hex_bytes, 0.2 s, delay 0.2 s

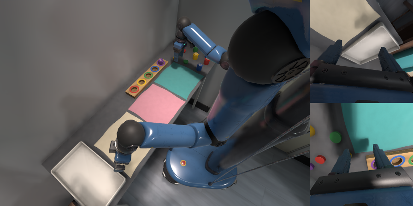R 155 656 823, -1 100 0, -58 0 -82, 58. L -140 590 155, -33 95 0, -2 0 -100, 94. Base. Camera 748, -1 83 56, 100 1 0

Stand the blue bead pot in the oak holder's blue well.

9D57257FD80080080061C800800800800800800000800800800
